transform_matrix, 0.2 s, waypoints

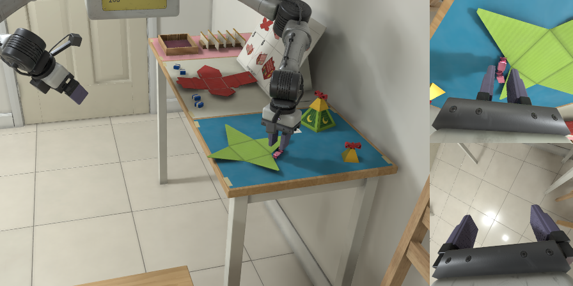R 497 -237 209, -44 46 -77, 80 59 -11, 94. L 617 312 51, 0 2 -100, -77 -64 -1, 24. Camera 1683 -221 739, -82 26 -51, 28 96 4
right matrix: -0.404 0.804 -0.436 0.497 0.668 0.585 0.460 -0.237 0.625 -0.105 -0.774 0.209; gripper: 0.094
left matrix: 0.642 -0.767 -0.001 0.617 -0.767 -0.642 0.015 0.312 -0.012 -0.009 -1.000 0.051; gripper: 0.024

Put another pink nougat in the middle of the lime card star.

right matrix: -0.404 0.804 -0.436 0.497 0.668 0.585 0.460 -0.238 0.625 -0.105 -0.774 0.209
left matrix: 0.616 -0.787 0.005 0.618 -0.787 -0.616 0.002 0.310 0.001 -0.005 -1.000 0.024
